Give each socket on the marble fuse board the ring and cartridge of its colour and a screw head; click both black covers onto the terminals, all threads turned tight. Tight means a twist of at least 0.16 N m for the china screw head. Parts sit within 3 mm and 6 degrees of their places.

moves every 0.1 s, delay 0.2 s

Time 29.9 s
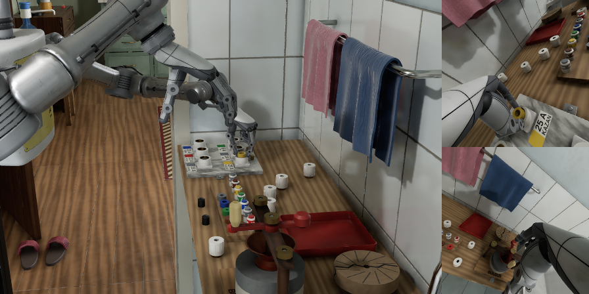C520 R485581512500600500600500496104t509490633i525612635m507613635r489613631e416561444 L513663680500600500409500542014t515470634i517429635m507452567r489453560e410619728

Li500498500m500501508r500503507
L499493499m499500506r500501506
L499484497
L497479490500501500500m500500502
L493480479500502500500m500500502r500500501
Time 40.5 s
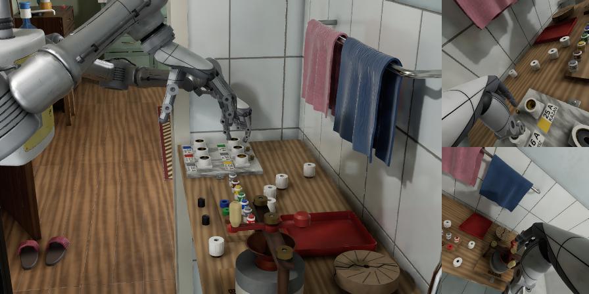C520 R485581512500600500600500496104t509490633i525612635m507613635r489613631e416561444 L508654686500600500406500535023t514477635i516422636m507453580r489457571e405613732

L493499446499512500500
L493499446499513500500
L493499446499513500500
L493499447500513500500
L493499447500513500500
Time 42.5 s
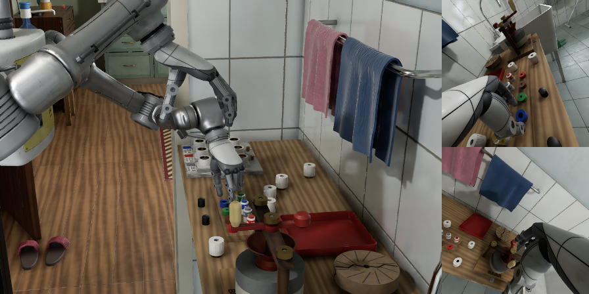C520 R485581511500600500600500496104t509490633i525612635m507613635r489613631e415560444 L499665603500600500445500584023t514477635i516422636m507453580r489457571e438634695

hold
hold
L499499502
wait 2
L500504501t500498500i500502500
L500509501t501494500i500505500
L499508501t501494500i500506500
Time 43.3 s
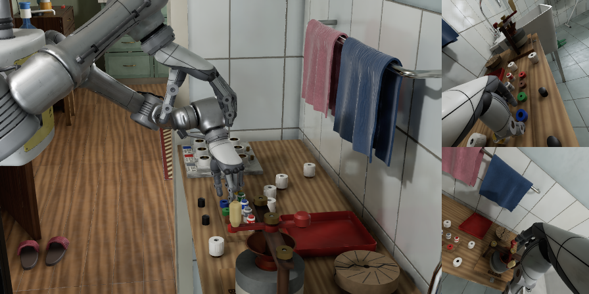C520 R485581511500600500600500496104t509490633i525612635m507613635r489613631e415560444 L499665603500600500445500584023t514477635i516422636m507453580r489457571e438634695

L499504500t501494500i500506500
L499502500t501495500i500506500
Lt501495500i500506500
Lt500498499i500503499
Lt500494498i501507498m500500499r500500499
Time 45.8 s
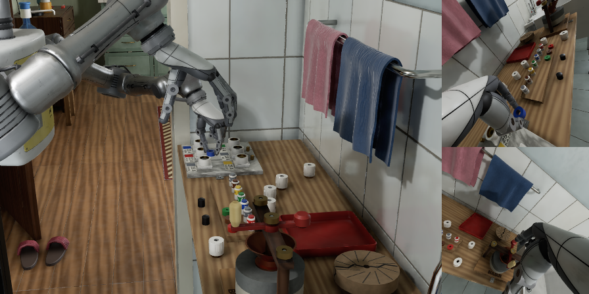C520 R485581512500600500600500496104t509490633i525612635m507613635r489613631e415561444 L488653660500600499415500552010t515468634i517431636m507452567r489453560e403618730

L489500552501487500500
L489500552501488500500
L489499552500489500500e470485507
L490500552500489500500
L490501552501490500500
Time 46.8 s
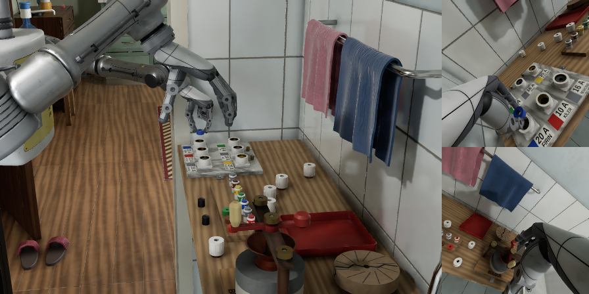C520 R485581512500600500600500496104t509490633i525612635m507613635r489613631e416561444 L478655714500600499401500514010t515468634i517431636m507452567r489453560e368602741

L499509500
L499504499
hold
hold
hold
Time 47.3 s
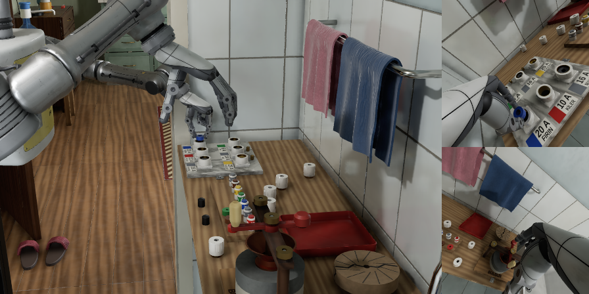C520 R485581512500600500600500496104t509490633i525612635m507613635r489613631e416561444 L478661716500600500401500513010t515468634i517431636m507452567r489453560e367606740

hold
L499499499
L499499498
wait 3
L499500500
L498501500
L498502500
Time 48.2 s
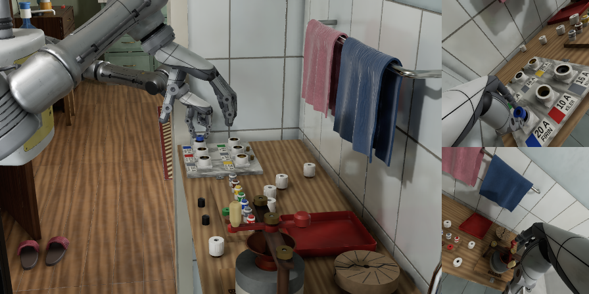C520 R485581512500600500600500496104t509490633i525612635m507613635r489613631e416561444 L478661716500600500401500513010t515468634i517431636m507452567r489453560e367606740

L499503500
L499503500
L499503500
hold
hold
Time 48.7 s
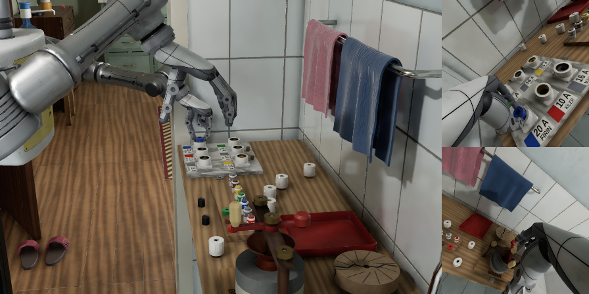C520 R485581512500600500600500496104t509490633i525612635m507613635r489613631e416561444 L478663716500600500401500513010t515468634i517431636m507452567r489453560e367607739

Lt502491498i501509498
Lt500497499i500503499
Lt500501500i500499500
hold
Li500499500
Lt500501500i500498500
Lt500502500i500496500
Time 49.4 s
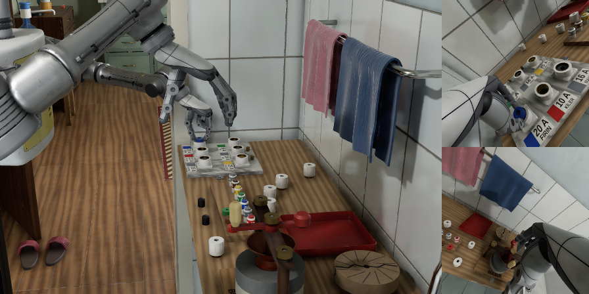C520 R485581512500600500600500496104t509490633i525612635m507613635r489613631e416561444 L478663716500600500401500513013t515470635i517431636m507452567r489453560e367607739

Lt499506499i500491500m500501504r500501503
L499499499t499508499i500489500m500501506r500503506
Lt499505500i499493500m500500506r500503507
Lt500501500i500499500m499500507r500502507
L499492499500501500500i499502500m499500506
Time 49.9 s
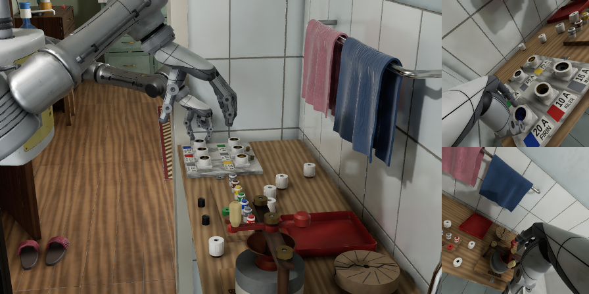C520 R485581512500600500600500496104t509490633i525612635m507613635r489613631e416561444 L478663716500600500401500513022t514476634i517422635m507453571r489455563e367607739

L500482497500502500500i500502500m500500505r500500503
L501478487500504500500
L504479475500507500500i500501500
L506485462500509500500
L508492453500511500500
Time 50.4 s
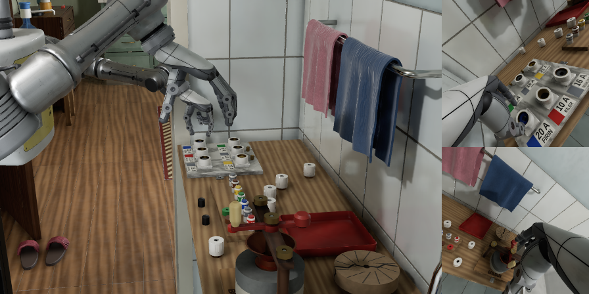C520 R485581512500600500600500496104t509490633i525612635m507613635r489613631e416561444 L478657713500600500401500516023t514477634i516421635m507453579r489457571e368603740

L509496449499513500500
L509498449499514500500
L508499449499513500500
L508499448500513500500
L508499448500513500500
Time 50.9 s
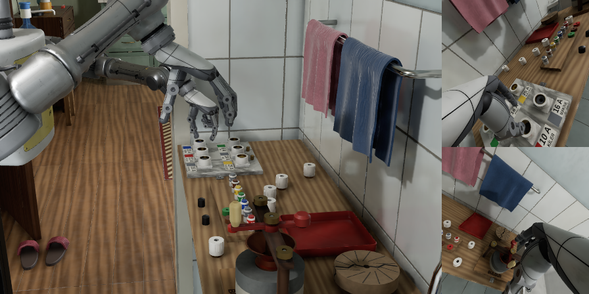C520 R485581512500600500600500496104t509490633i525612635m507613635r489613631e416561444 L483654686500600500408500539023t514477634i516422635m507453580r489457571e385607739

L508499448499513500500
L509499448499512499500
L509498449499511499500
L508498449499510500500e538523475
L508499449499508500500
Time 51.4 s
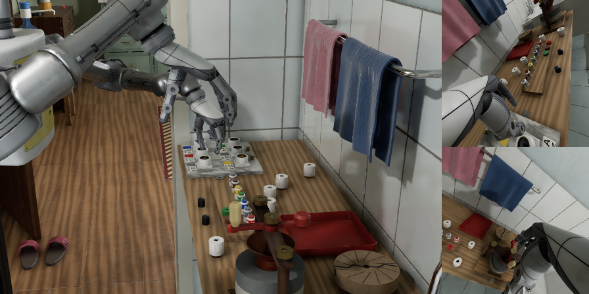C520 R485581512500600500600500496104t509490633i525612635m507613635r489613631e416561444 L488654660500600501419499558023t514477634i516422635m507453580r489457571e402615732

L508499449499507500500
L508499449500507500500
L508499449500506500500
L508499449499504499500
L508499450499503499500
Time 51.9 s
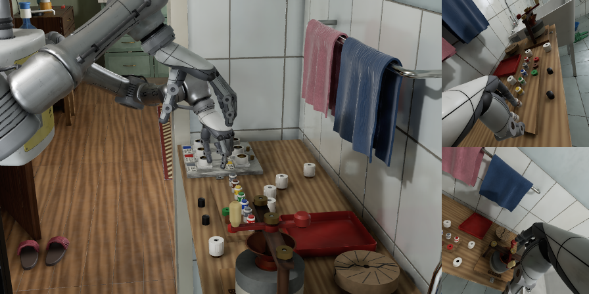C520 R485581511500600500600500496104t509490633i525612635m507613635r489613631e416561444 L493654632499600501429499570023t514477634i516422635m507453580r489457571e423625717

L508499450499503499500
L508501451
L508503452500501500500
L507508461
L504513472
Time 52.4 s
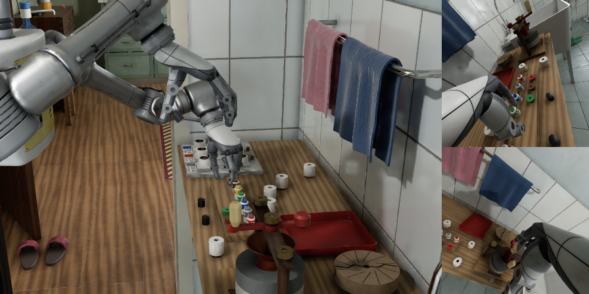C520 R485581511500600500600500496104t509490633i525612635m507613635r489613631e416560444 L498654604500600500433500575023t514477634i516422635m507453580r489457571e440631696

L501517485499500499500
L500519496
L499517501
L499512501
L499506501
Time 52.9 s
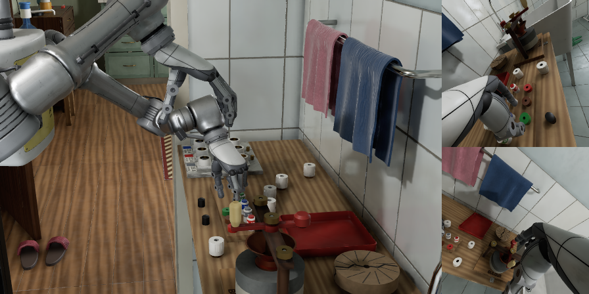C520 R485581511500600500600500496104t509490633i525612635m507613635r489613631e415560444 L501662590500600501434499575023t514477634i516422635m507453580r489457571e444636684

hold
hold
L499499501
hold
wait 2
L499499502
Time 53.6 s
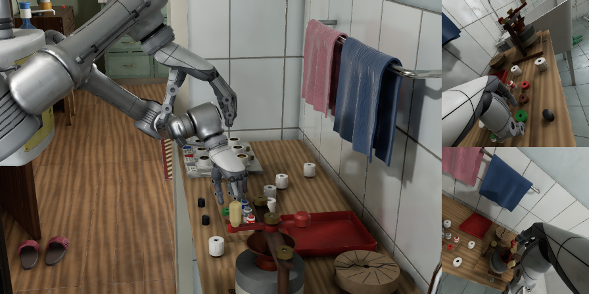C520 R485581511500600500600500496104t509490633i525612635m507613635r489613631e415560444 L501665590500600500434500575023t514477634i516422635m507453580r489457571e442638684

hold
hold
L499504501i500501500
L499509501t501497500i500504500
L499508501t501496500i500505500
L500505501i500505500
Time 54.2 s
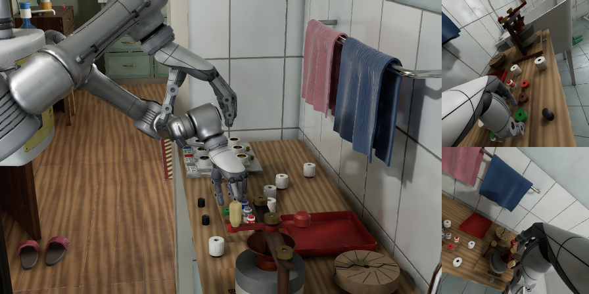C520 R485581511500600500600500496104t509490633i525612635m507613635r489613631e415560444 L501667591500600500434500575023t514477634i516422635m507453580r489457571e442638684

Lt501497501i500505500
Lt501497501i500505500
Lt501496500i500505500
Lt501495500i500506500
L499499501t500497499i500502499
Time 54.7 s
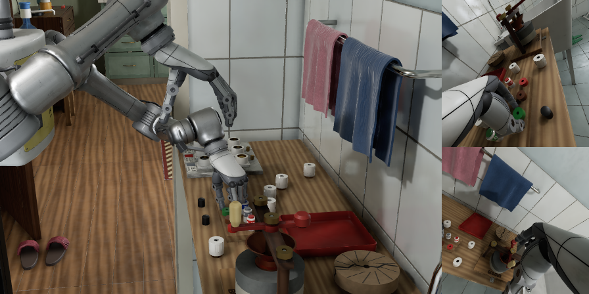C520 R485581511500600500600500496104t509490633i525612635m507613635r489613631e415560444 L501669591500600500434500575014t515471635i517430636m507453580r489457571e441639684

Lt501494498i501506498m500500499r500500499
L499498501t501491497i502509497m500500496r500500497
L499490501t500491498
L499481501t500491498m500500497r500500497
L499473503500499500500t501491498m500500497r500500497
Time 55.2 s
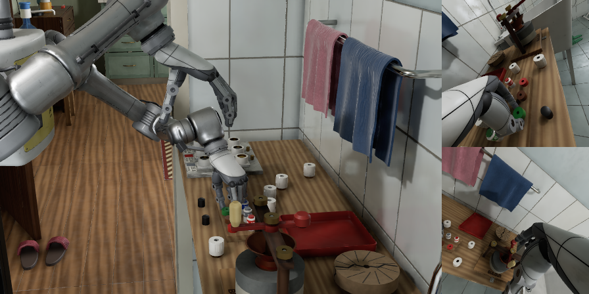C520 R485581511500600500600500496104t509490633i525612635m507613635r489613631e415560444 L501668591500600500434500575011t515469634i517432635m507452577r489457569e441639684

L499469509500498500500t501491498i501509497m500500497r500500497
L501473523500496500500t501491498m500500497r500500497
L501480536500494500500t501490498m500500497r500499497
L501489547500492500500t501490498i501510498m500500497r500499497
L502495553500491501500t501489497i501510497m500500497
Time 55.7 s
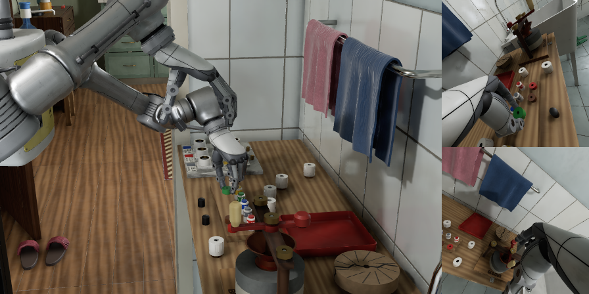C520 R485581511500600500600500496104t509490633i525612635m507613635r489613631e415560444 L501654600500600500429500571011t515469634i517432635m507452572r489456564e443632691

L502498555500490501500t501489497i501511497m500500497r500499498
L502499554500489500500t501489498m500499498
L502500554500488500500t501489498r500499499
L502500554501488500500t501489497r499498499
L503500555501488500500t501489497
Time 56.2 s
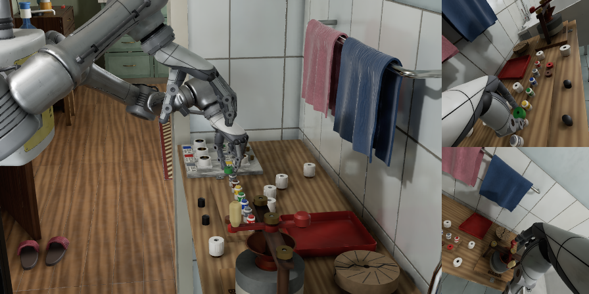C520 R485581511500600500600500496104t509490633i525612635m507613635r489613631e415561444 L503653626500600499418500557011t515469634i516432635m507452568r489455561e432630706

L503499554500487500500t501489497
L502499554500487500500t501489497
L502500554501487500500t501489497
L502500554501487500500t501489497
L502499554501488500500t501489497
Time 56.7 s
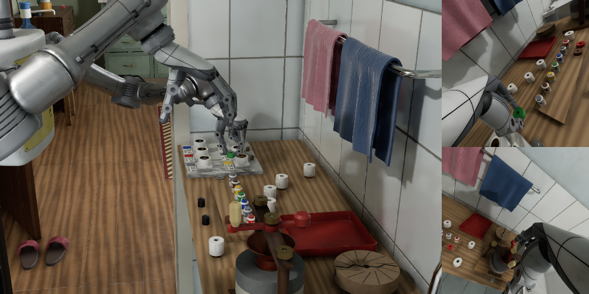C520 R485581511500600500600500496104t509490633i525612635m507613635r489613631e415561444 L504653656500600499407500536011t515469634i516432635m507451568r488453560e417625721

L502499553501488500500t500489498
L502499554501488500500t500489498
L502499554500488500500t500489497
L502500553500489500500t500489497
L502500553501489499500t500489497
